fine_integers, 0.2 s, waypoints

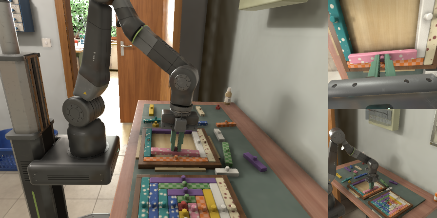R 403 -183 66, -5 0 -100, 100 0 -5, 10. Base. Camera 326 -776 427, 5 93 -36, 100 -4 4
40292,-18341,6608,-21993,-21882,578,1013,0,0,0

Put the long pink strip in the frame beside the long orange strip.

40628,-18331,6364,-21994,-21882,574,809,2,-3,0
